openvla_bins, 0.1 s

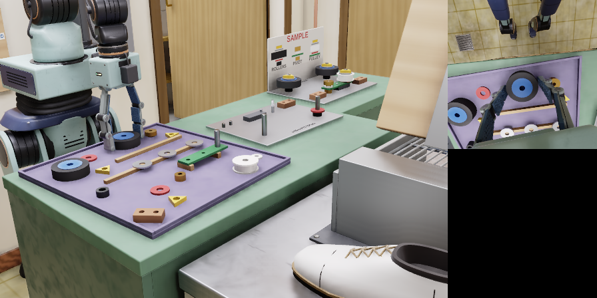R -225 -29 1176, 5 93 36, 57 -32 75, 78. Base. Camera 417, -4 -93 -36

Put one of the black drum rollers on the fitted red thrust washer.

128 128 128 128 128 128 117 128 128 128
